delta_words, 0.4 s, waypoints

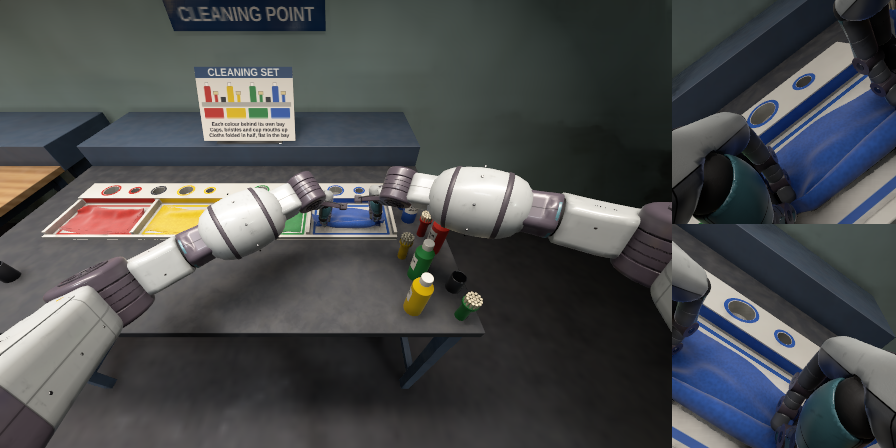R 135 579 597, 0 100 3, 0 -3 100, 0, tips 20 56 150, 30 67 153, 6 64 152. L -39 606 603, 1 100 1, -14 1 -99, 0, tips 22 -52 150, 29 -70 153, 6 -69 152. Base. Head 0 46. Camera 634, 0 72 70, 100 0 0

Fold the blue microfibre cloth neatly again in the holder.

R up 6 away 3t504510496i499489495m500499500 L left 1 up 23 away 2 tipaway 0t502489496i500511496m500503499 B500500500 E500500
